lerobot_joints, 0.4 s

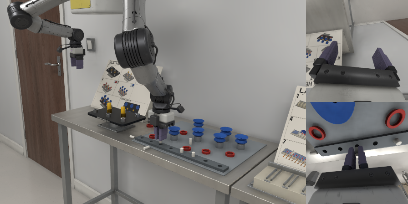R joints -31 43 -32 109 15 -60 25, 116 -304 47, 0 0 -100, 30 -95 0, 11. L joints -66 18 39 130 44 -76 -16, 24 475 231, 0 0 -100, 0 100 0, 94. Torso joints 674. Base. Camera -477 -1253 489, 49 83 -26, 86 -50 1
{"right_j1.pos": -31.2, "right_j2.pos": 43.2, "right_j3.pos": -31.8, "right_j4.pos": 109.0, "right_j5.pos": 15.3, "right_j6.pos": -59.5, "right_j7.pos": 25.4, "right_grip.pos": 11, "left_j1.pos": -66.0, "left_j2.pos": 18.2, "left_j3.pos": 39.2, "left_j4.pos": 129.8, "left_j5.pos": 44.0, "left_j6.pos": -76.4, "left_j7.pos": -15.5, "left_grip.pos": 100, "t1.pos": 674.1, "forward.pos": 0.0, "left.pos": 0.0, "turn_left.pos": 0.0}

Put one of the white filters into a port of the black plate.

{"right_j1.pos": -33.7, "right_j2.pos": 44.0, "right_j3.pos": -31.2, "right_j4.pos": 120.5, "right_j5.pos": 13.0, "right_j6.pos": -68.6, "right_j7.pos": 28.9, "right_grip.pos": 0, "left_j1.pos": -66.0, "left_j2.pos": 18.3, "left_j3.pos": 39.3, "left_j4.pos": 129.8, "left_j5.pos": 44.1, "left_j6.pos": -76.4, "left_j7.pos": -15.6, "left_grip.pos": 100, "t1.pos": 674.0, "forward.pos": 0.0, "left.pos": 0.1, "turn_left.pos": 0.0}
